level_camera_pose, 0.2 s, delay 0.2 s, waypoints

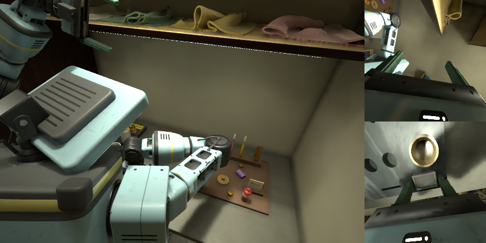R -164 688 511, 0 100 0, 93 0 -36, 63. L -189 87 557, 92 32 -21, 31 -95 -4, 110. Base. Camera 734, 2 57 82, 100 -3 0
R459672378500600500593500464063 L453522389592532479531405496110 B500500500

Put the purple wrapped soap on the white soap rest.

R467659380500600500593500464057 B500499500
